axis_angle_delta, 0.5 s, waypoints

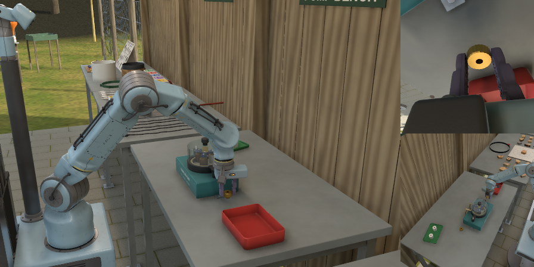R 552 -87 49, -1 0 -100, 98 -22 0, 29. Base. Camera 91 -1230 671, 30 90 -32, 95 -32 -1

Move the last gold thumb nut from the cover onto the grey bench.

position: -0.1 -0.6 -2.9; rotation: -0.06 0.01 -1.00 5.2; gripper: 2.1
base: 0.0 0.0 0.0
